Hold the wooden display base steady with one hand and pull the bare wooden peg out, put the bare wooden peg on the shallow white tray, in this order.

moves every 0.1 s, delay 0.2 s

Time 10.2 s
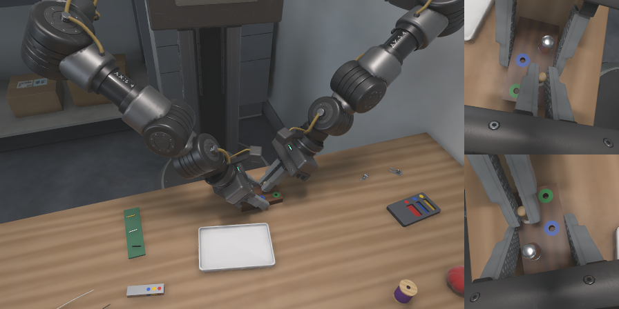C544 R519660384562576519529501404050e428570394 L520655387441579482471500596009e605567430

R500501500
R500503500
R500504500 L500499500
R500505500 L500498500
L500497500
L500496500
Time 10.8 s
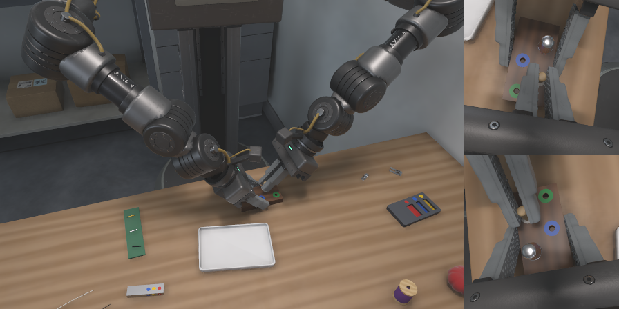C544 R519660384562576519529501404050e428570394 L520655387441579482471500596009e605567430

L500494500
L500493500
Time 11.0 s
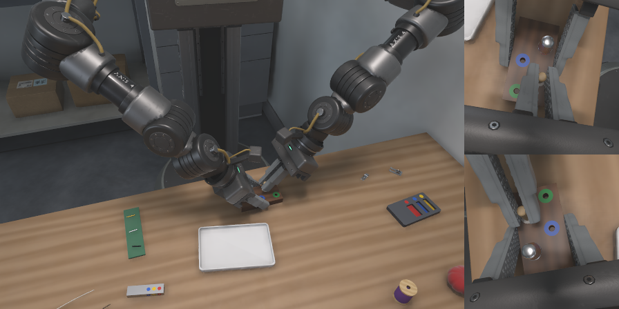C544 R519660384562576520529501404050e428571394 L520655387441579482471500596009e604567430

L500492500
L500493500
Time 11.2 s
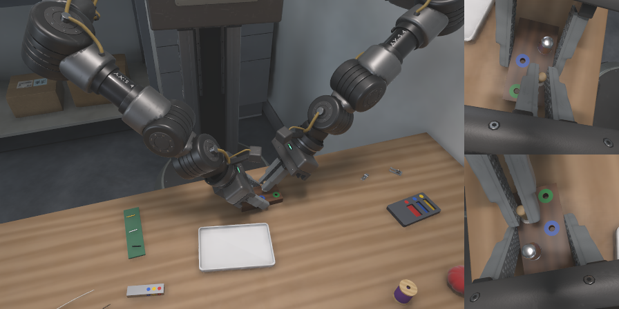C544 R519660384562576520529501404050e428571394 L520655387441579482471500596009e605566430

L501494499
L501493499
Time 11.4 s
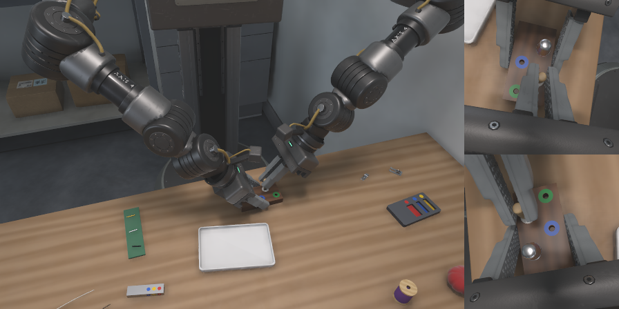C544 R519660384562576519529501404050e428571394 L520653387441579482471500596009e605565430

R500504500 L501491500e501491500
R500503500 L500490500e500490499
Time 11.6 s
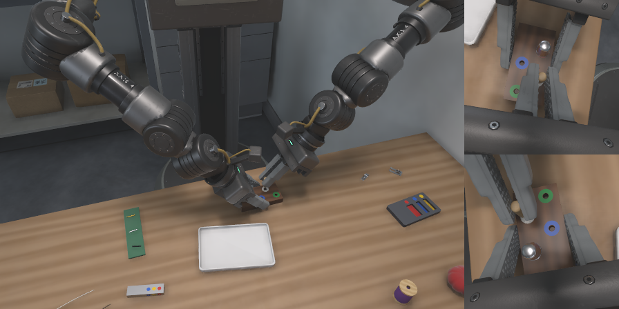C544 R519660384562576519529501404050e428571394 L520651387441579482471500596009e605565430

R500502500 L500489500
R500501500 L500491499
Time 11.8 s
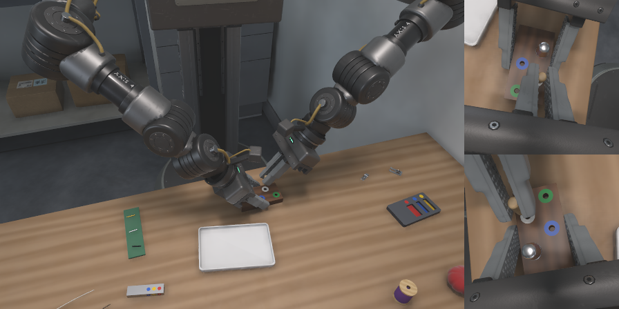C544 R519660384562576519529501404050e428571394 L520650387441579482471500596009e606563430

L500492499
hold
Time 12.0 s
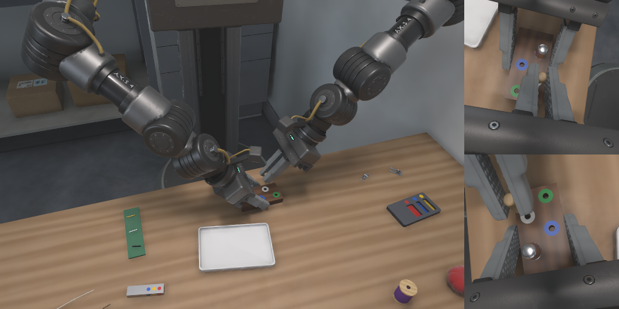C544 R519660384562576519529501404050e428571394 L520648387441579482471500596009e606561430

hold
hold
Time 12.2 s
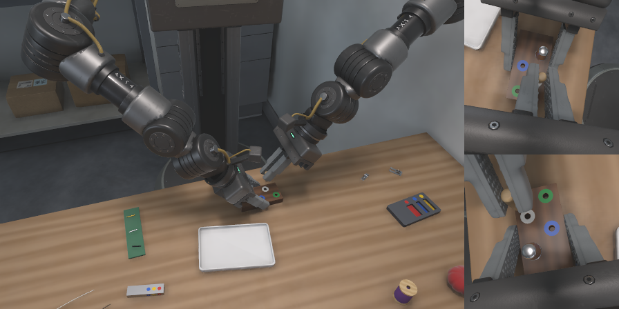C544 R519660384562576519529501404050e428571394 L520646387441579482471500596009e606560430

R500501500500500500512
hold
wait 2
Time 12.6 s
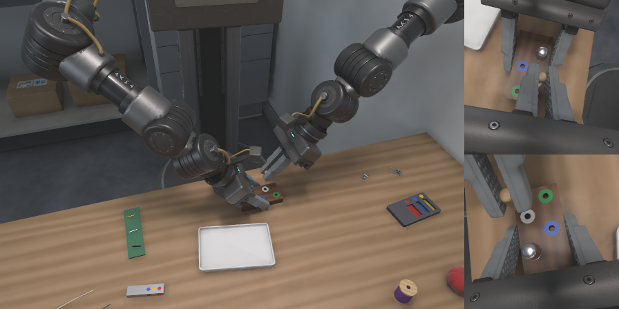C544 R519660384562576519529501404050e428571394 L520646387441579482471500596009e606560430

hold
hold
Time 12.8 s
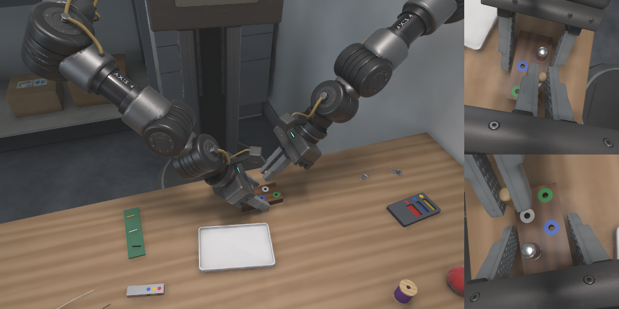C544 R519660384562576519529501404062e428571394 L520646387441579482471500596009e606560430

R500499501
hold
R499499500
